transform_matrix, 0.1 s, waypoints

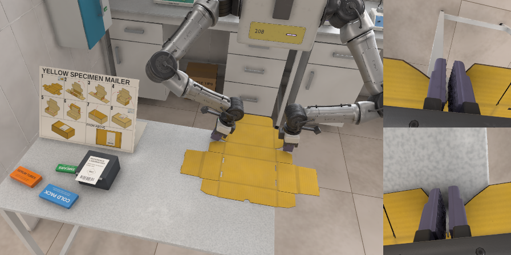R 320 -175 838, 1 -35 -94, -100 -2 0, 8. L 316 131 834, 0 8 -100, 100 1 0, 8. Base. Camera 1250 -115 1758, -72 -13 -69, -20 98 2
right matrix: 0.014 -1.000 0.005 0.320 -0.937 -0.015 -0.348 -0.175 0.348 0.000 -0.937 0.838; gripper: 0.008
left matrix: -0.011 1.000 0.003 0.316 0.997 0.011 0.078 0.131 0.078 0.004 -0.997 0.834; gripper: 0.008
base: 0.000 0.000 0.000

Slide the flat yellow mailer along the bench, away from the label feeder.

right matrix: 0.006 -1.000 0.000 0.297 -0.941 -0.006 -0.338 -0.144 0.338 0.002 -0.941 0.838; gripper: 0.009
left matrix: -0.006 1.000 0.002 0.296 0.998 0.006 0.070 0.159 0.070 0.003 -0.998 0.834; gripper: 0.009
